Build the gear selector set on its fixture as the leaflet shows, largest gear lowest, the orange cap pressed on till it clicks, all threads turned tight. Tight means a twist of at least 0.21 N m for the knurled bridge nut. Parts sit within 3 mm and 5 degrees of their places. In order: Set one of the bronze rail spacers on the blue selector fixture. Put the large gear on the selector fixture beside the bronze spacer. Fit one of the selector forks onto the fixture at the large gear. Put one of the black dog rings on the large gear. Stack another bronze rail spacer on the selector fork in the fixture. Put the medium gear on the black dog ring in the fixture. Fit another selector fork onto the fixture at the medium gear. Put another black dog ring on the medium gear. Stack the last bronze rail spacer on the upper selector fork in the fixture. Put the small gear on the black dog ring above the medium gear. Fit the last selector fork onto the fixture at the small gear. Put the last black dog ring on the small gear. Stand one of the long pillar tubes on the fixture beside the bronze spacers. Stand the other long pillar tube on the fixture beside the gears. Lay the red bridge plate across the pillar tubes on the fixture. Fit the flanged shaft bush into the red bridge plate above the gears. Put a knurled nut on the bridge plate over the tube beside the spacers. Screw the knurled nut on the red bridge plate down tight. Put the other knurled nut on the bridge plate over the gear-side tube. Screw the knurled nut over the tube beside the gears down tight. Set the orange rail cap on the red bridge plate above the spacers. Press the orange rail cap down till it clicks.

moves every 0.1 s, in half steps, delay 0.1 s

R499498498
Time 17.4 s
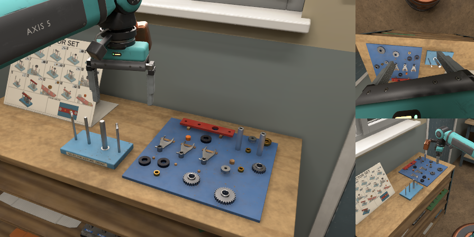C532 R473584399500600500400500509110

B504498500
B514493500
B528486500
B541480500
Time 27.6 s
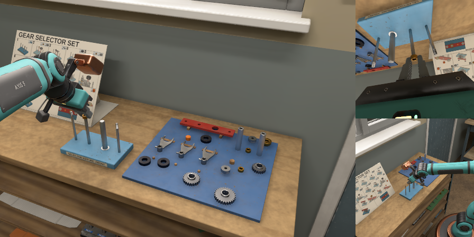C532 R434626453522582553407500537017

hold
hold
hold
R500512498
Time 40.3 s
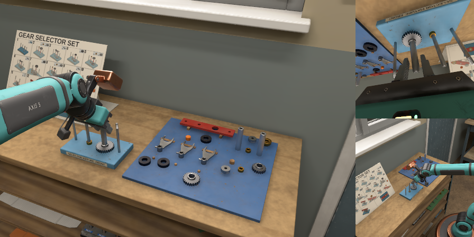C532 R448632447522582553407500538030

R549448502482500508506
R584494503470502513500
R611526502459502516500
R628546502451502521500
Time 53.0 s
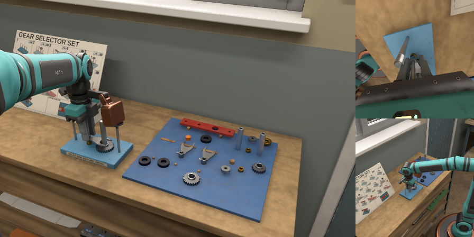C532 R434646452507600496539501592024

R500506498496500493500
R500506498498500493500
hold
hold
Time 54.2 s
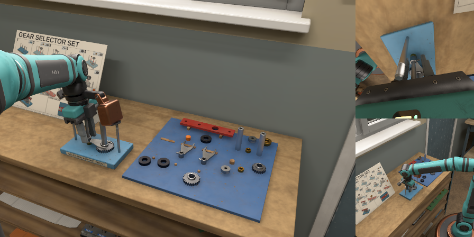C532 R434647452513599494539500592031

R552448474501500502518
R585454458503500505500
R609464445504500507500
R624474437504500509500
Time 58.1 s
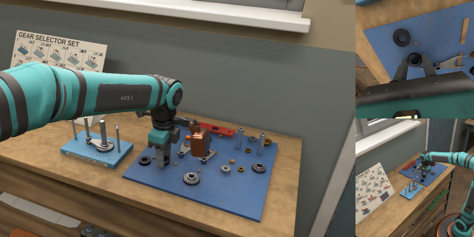C532 R494651431500600500538500593036

R460386510
R433384518
R402402528
R381422536
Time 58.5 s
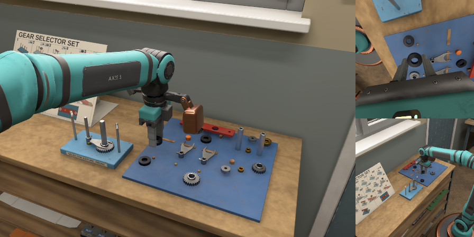C532 R487632433501600500538500593036

R368442540
R363450541
R370458539
R382466534
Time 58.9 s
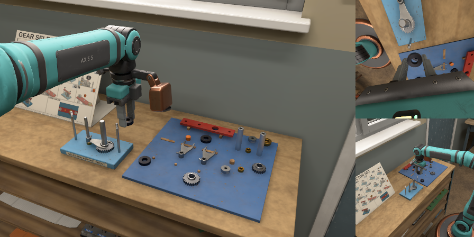C532 R464622440501600500538500593036

R406490528
R430512521
R460530512
R480530505
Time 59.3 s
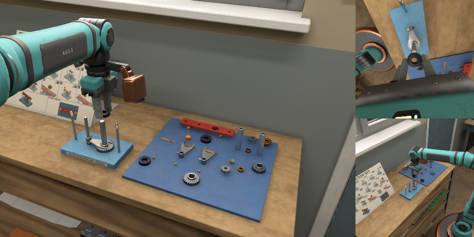C532 R449620445501600500538500593036

R494518499
hold
hold
hold
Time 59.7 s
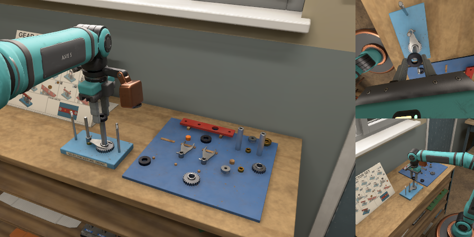C532 R447624445500600500538500593036

R500502500
R502506500
R502510500
R500516500
R499526498
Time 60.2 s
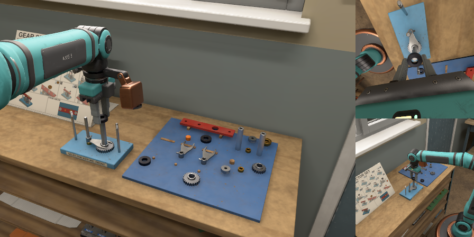C532 R447625446500600500538500593036

R499540498
R500554498
R500564498
R500562498
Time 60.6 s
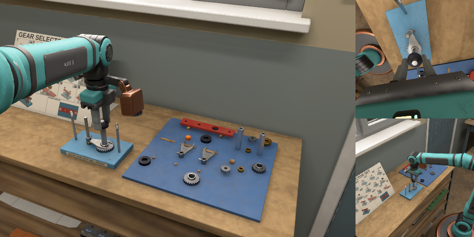C532 R447632446500600500538500593036

R500556500
R498546500
R498536500
R500528498
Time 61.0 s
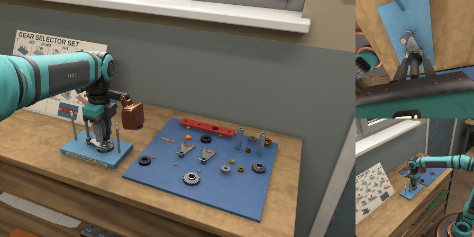C532 R447642446500600500538500593036

R500518498
hold
hold
hold
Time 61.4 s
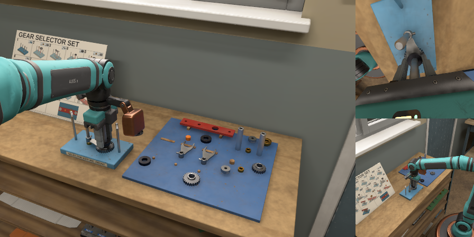C532 R447647446500600500538500593036

R500498500500498500510
R500496500500498500508
R502484499
R507466496
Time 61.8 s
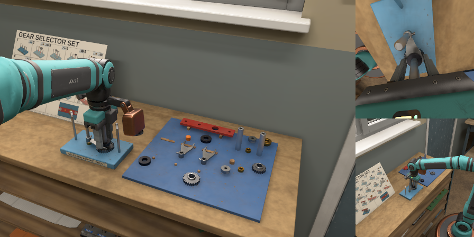C532 R447646446500600500537500593044

R525446484500502500500
R549438469500506500500
R583454449500508500500
R612478434500510500485
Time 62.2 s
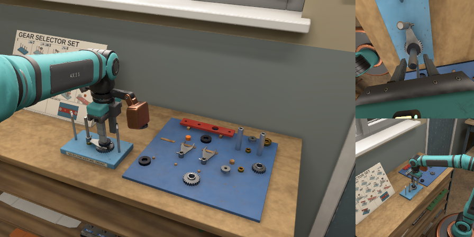C532 R453638443500600500539500592044

R630500426500510500500
R639508426500512500500
R644510432500512498500
R646508438500512498500
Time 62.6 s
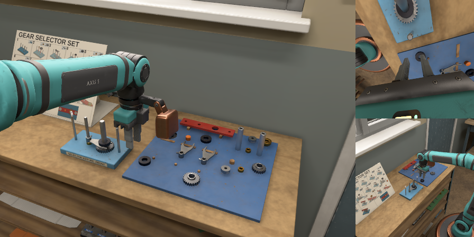C532 R475637431499600500545500590029

R650508454499512498500
R655508468499512498500
R659510485499510498500
R660508496499510498500
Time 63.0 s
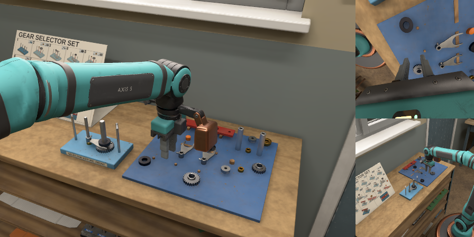C532 R502639424499600501551500586029

R658508503499510498500
R657508507499510498500
R655508509500508498500
R648508509500508498500
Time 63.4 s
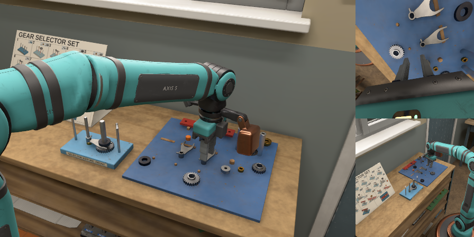C532 R529640424499600500556500583029

R628510508500508498500
R601514507
R563520504500504498500
R531524502
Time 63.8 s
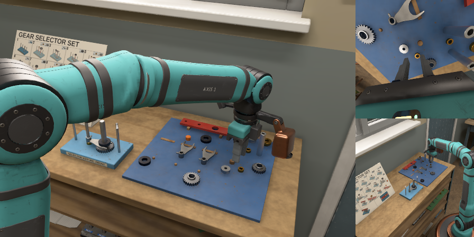C532 R551643426500600500559500581029

R508516500
hold
hold
hold
hold
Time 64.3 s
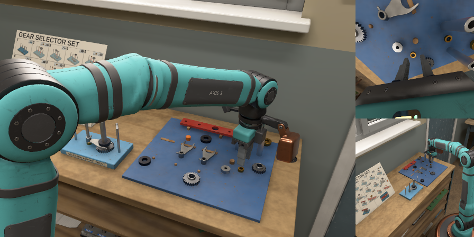C532 R554646426500600501560499580029

R497508497
R493520494498502500500
R491532494
R493538494
R495532497
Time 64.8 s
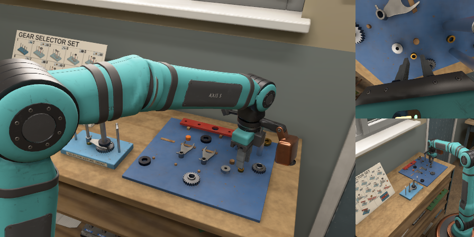C532 R553649426500600500560500580029

R497522497
R497510497
hold
hold
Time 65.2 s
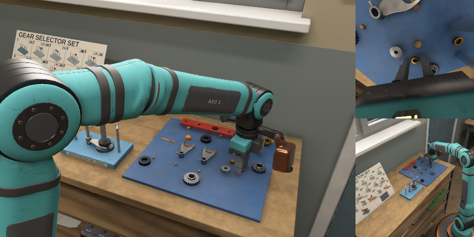C532 R553654425500600500560500580029

R498496500500500500480
hold
hold
R499498498
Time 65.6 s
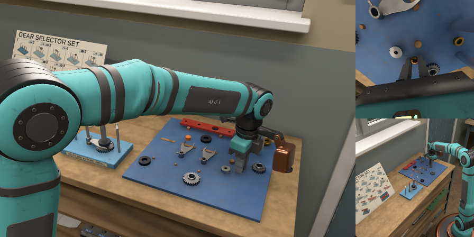C532 R553654425500600500560500580017

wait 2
R498484500
R498466501
R489432503
R472406505500502500500
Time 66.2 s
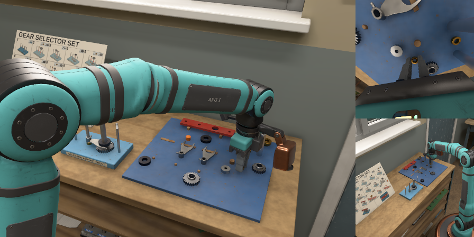C532 R553651425500600500560500580017

R439398511500504500500
R404408519500506502500
R376434526500508502500
R360456530500508500500
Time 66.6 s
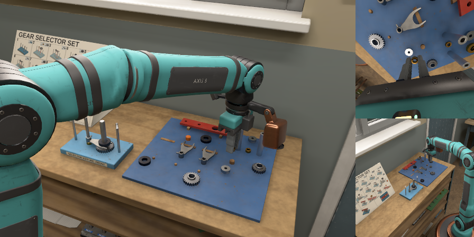C532 R541635428500600499562501578017

R354470531500508500500
R351476532502508500500
R352476530501510502500
R352478530501510502500
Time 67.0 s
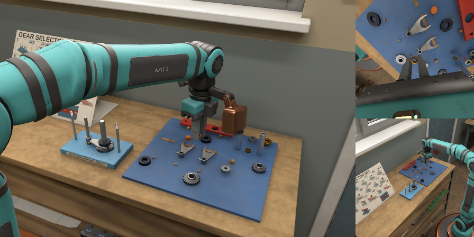C532 R516629434501600499566500575017

R352476530500510502500
R351476532500508502500
R351476532500508502500
R351476532501508502500
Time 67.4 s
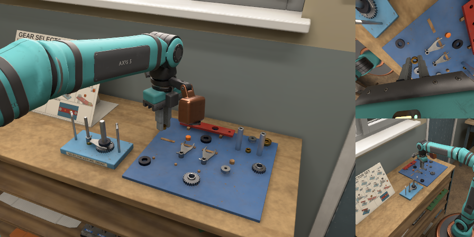C532 R491625439501600499571500571017

R351476532501508502500
R351476532501508502500
R351476532500510500500
R351478532500510500500
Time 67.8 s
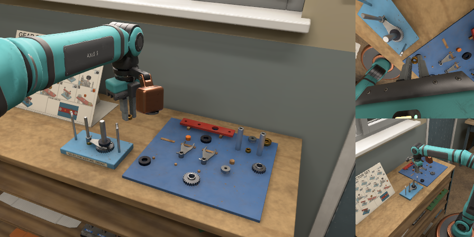C532 R465621445500600499574500567017

R358480530501508502500
R369484526501506502500
R396502521501506502500
R423524517
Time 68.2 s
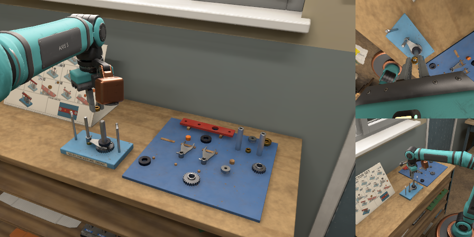C532 R441618450501600500578499563017

R456536509
R480532505500502502500
R494518499
hold
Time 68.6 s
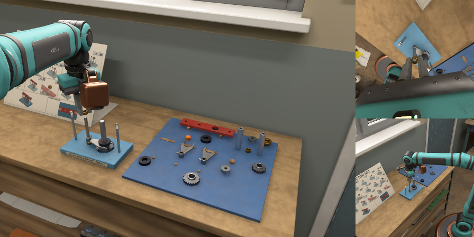C532 R433623452500600500579500561017

hold
hold
R500502498
R500506498
R500512498
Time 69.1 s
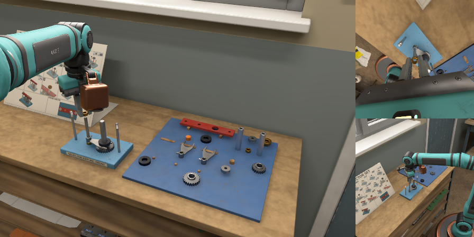C532 R433624452500600499579500561017

R499516498
R499528498
R499540498
R500552498
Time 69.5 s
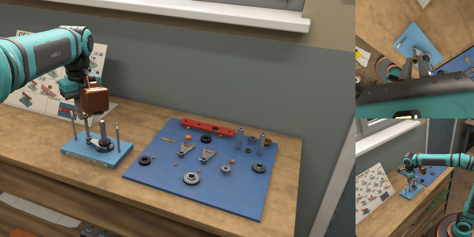C532 R433627451500600499579500561017

R500556498
R500556498
R500550498
R500542498
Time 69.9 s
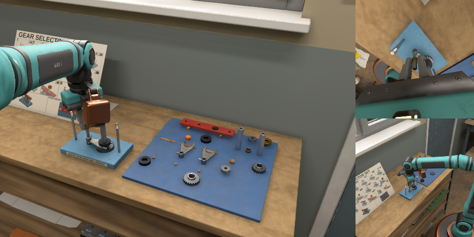C532 R433637452500600499579500561017

R500532498
R500520498
hold
hold
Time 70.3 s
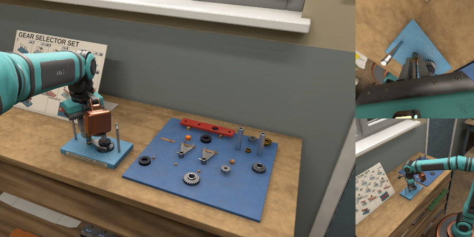C532 R433644452500600499579500561017

hold
R500498500500498500510
R500496500500498500507
R500484500
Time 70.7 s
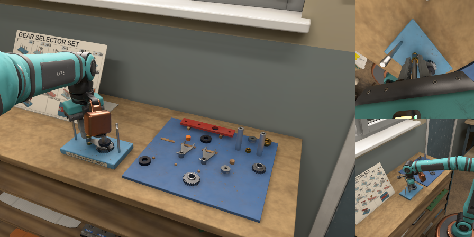C532 R433644452500600499579500561027

R500466498
R500434498
R500408498
R503390497
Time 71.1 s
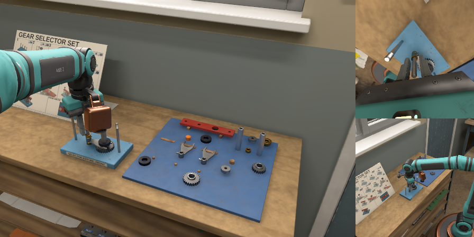C532 R433639452500600499579500562024

R510396492500498500500
R531424483500492500500
R559460472500484500537
R591496457500476500500
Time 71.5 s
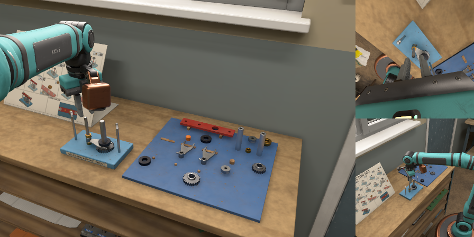C532 R435622451500600499578500563024

R613520446500468500500
R625532439500466500500
R629536438500464498500
R632536437500464498500
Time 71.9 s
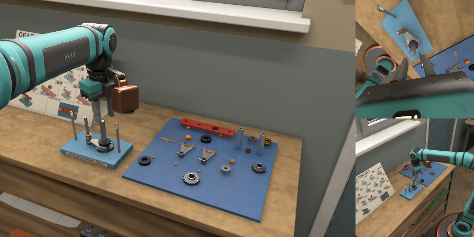C532 R453623443499600499566501575046

R632536437500464498500
R632536437500464498500
R632538437500464498500
R634538437500464498500
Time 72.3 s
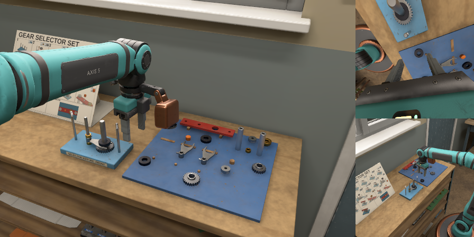C532 R476630432499600500548501588061

R631536439500464498500
R629536440500464498500
R620534442499466496500
R602534450499472496500
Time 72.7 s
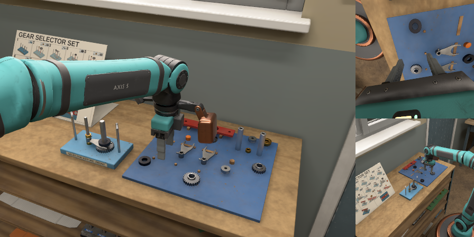C532 R499637422499600500527500596061

R580534461499478498500
R550532476
R524526488500494498500
R505516495
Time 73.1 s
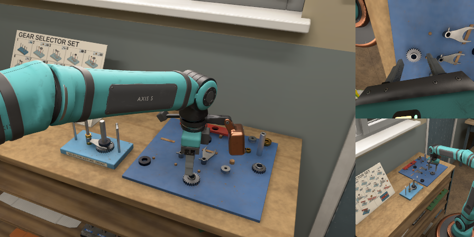C532 R515643415499600500512500599061

hold
hold
hold
hold
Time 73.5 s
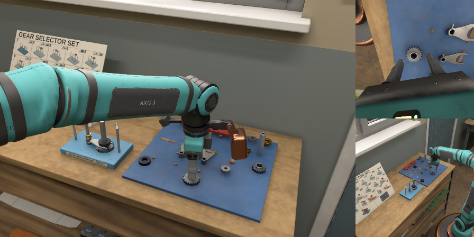C532 R515645414500600500512500599061

R497508495
R497520495
R498534493
R497540495
R497536497498500500500
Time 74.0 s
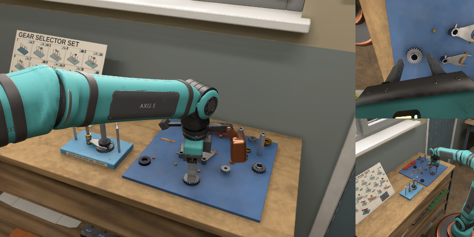C532 R515648414500600500512500599061

R496524499
R498512500
R499502498
hold
